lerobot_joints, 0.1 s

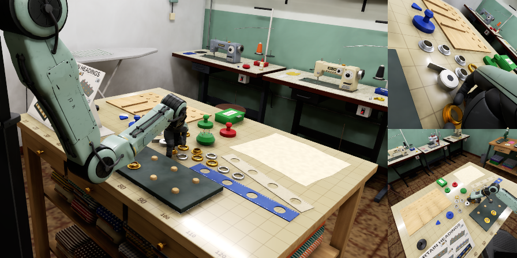R joints -67 14 95 17 -75 -27, 235 556 -1, 0 0 -100, -8 100 0, 21, tips 23 28 129, 23 84 130, 8 52 80, -13 49 71. Torso joints 704. Base. Camera 540 -622 595, -18 91 -37, 97 22 7
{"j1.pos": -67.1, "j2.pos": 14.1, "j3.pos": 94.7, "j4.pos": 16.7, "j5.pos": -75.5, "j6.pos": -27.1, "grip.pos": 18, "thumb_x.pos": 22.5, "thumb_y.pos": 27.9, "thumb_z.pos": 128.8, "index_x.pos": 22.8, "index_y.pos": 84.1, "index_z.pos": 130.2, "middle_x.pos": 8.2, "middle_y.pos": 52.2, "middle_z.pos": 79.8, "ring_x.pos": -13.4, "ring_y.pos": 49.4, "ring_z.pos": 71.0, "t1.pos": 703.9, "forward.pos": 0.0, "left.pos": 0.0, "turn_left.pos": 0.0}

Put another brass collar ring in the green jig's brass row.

{"j1.pos": -66.9, "j2.pos": 15.2, "j3.pos": 99.5, "j4.pos": 16.5, "j5.pos": -81.2, "j6.pos": -25.8, "grip.pos": 6, "thumb_x.pos": 22.7, "thumb_y.pos": 31.5, "thumb_z.pos": 127.1, "index_x.pos": 23.1, "index_y.pos": 79.6, "index_z.pos": 128.7, "middle_x.pos": 8.2, "middle_y.pos": 52.0, "middle_z.pos": 77.2, "ring_x.pos": -13.4, "ring_y.pos": 50.1, "ring_z.pos": 68.3, "t1.pos": 703.9, "forward.pos": 0.0, "left.pos": 0.0, "turn_left.pos": 0.0}
